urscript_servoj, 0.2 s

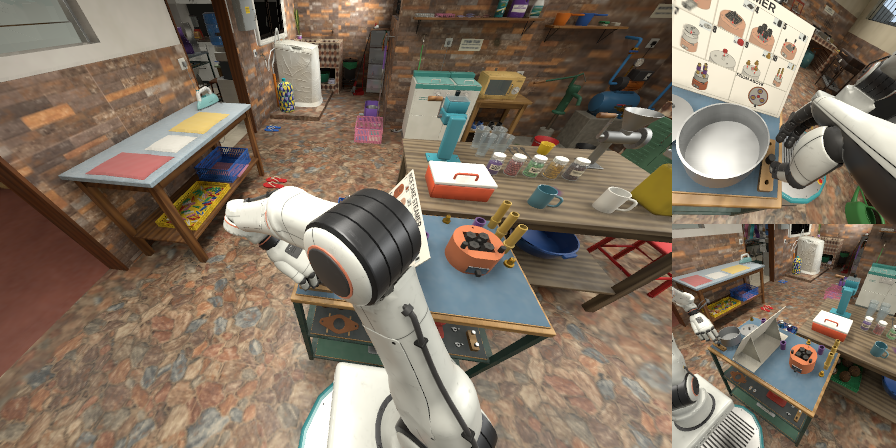R joints -53 28 96 -56 114 131, 410 291 101, 12 -10 -99, -30 -95 6, 38, tips 21 37 177, 33 96 178, 9 96 178, -14 57 94, -31 55 85. Torso joints 420. Base. Camera 22 168 730, 70 9 -71, 13 -99 0
servoj([-0.9215, 0.4856, 1.6774, -0.9835, 1.9860, 2.2831])
rq_move(184)
set_thumb([0.021, 0.037, 0.177])
set_index([0.033, 0.096, 0.178])
set_middle([0.009, 0.096, 0.178])
set_ring([-0.014, 0.057, 0.094])
set_little([-0.031, 0.055, 0.085])
set_torso([0.420])
set_base([0.000, 0.000, 0.0000])

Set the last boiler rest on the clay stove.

servoj([-0.9204, 0.4858, 1.6826, -0.9754, 1.9739, 2.2878])
rq_move(191)
set_thumb([0.021, 0.040, 0.177])
set_index([0.033, 0.094, 0.178])
set_middle([0.009, 0.094, 0.178])
set_little([-0.030, 0.055, 0.085])
set_base([0.000, 0.000, 0.0001])
